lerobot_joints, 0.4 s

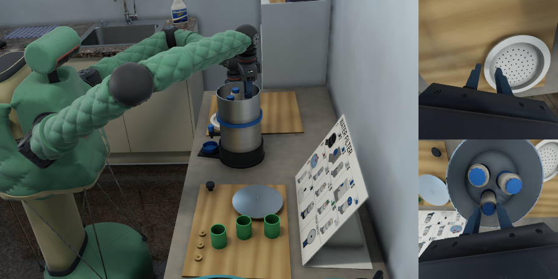R joints 128 23 -114 89 -56 84 45, 793 -14 285, 0 0 -100, -21 98 0, 35. L joints 101 58 -97 111 -85 90 -152, 729 315 70, 0 0 -100, -42 -91 0, 32. Torso joints 472. Base. Camera 832 -1430 984, -12 84 -53, 99 9 -8
{"right_j1.pos": 127.7, "right_j2.pos": 22.7, "right_j3.pos": -113.6, "right_j4.pos": 88.8, "right_j5.pos": -55.8, "right_j6.pos": 84.5, "right_j7.pos": 45.0, "right_grip.pos": 32, "left_j1.pos": 100.9, "left_j2.pos": 58.3, "left_j3.pos": -96.6, "left_j4.pos": 110.6, "left_j5.pos": -84.5, "left_j6.pos": 90.3, "left_j7.pos": -152.5, "left_grip.pos": 29, "t1.pos": 472.3, "forward.pos": 0.0, "left.pos": 0.0, "turn_left.pos": 0.0}

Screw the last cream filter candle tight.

{"right_j1.pos": 122.0, "right_j2.pos": 24.4, "right_j3.pos": -105.2, "right_j4.pos": 88.7, "right_j5.pos": -61.7, "right_j6.pos": 89.7, "right_j7.pos": -6.1, "right_grip.pos": 32, "left_j1.pos": 100.9, "left_j2.pos": 58.3, "left_j3.pos": -96.6, "left_j4.pos": 110.6, "left_j5.pos": -84.5, "left_j6.pos": 90.3, "left_j7.pos": -152.5, "left_grip.pos": 29, "t1.pos": 472.6, "forward.pos": 0.0, "left.pos": 0.0, "turn_left.pos": 0.0}
